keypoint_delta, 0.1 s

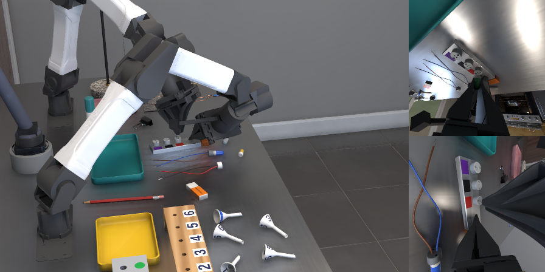R -48 758 1524, -39 65 65, -32 -76 57, 0. L -83 734 1522, 41 88 -25, 54 -1 84, 10. Camera 779, -1 44 90, 100 2 0

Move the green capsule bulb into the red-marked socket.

R500500500500500500500500500 L500502500498500496503500504
